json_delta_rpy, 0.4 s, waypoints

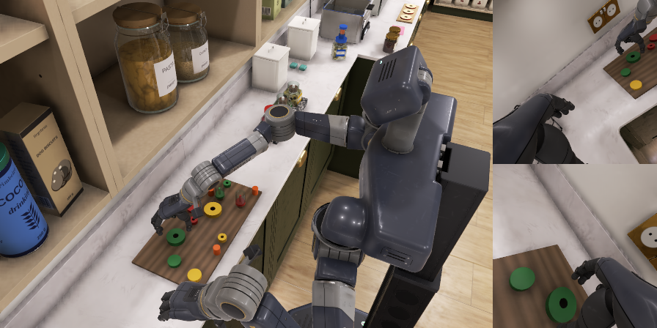R 574 175 62, 0 0 -100, 86 51 0, 71, tips 15 4 125, 24 90 125, 6 90 126, -10 40 66, -22 39 60. L 299 458 259, 0 0 -100, -100 0 0, 96, tips 15 12 123, 21 -106 124, 4 -106 125, -13 -107 122, -28 -104 102. Base. Camera 37 760 1047, 32 -66 -68, -90 -44 0

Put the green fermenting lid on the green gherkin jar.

{"right": {"position": {"x": 1.7, "y": -1.1, "z": -32.8}, "grip": 0.73, "thumb": {"thumb_x": 0.2, "thumb_y": 0.6, "thumb_z": 0.0}, "index": {"index_x": 0.0, "index_y": -1.9, "index_z": 0.0}, "middle": {"middle_x": 0.0, "middle_y": -2.1, "middle_z": 0.0}, "ring": {"ring_x": 0.0, "ring_y": 0.0, "ring_z": -0.6}, "little": {"little_x": 0.1, "little_y": 0.0, "little_z": 0.0}}, "left": {"position": {"x": 0.2, "y": -0.3, "z": 0.1}}, "base": {"forward": -0.1, "left": -0.1, "turn_left": 0.0}}
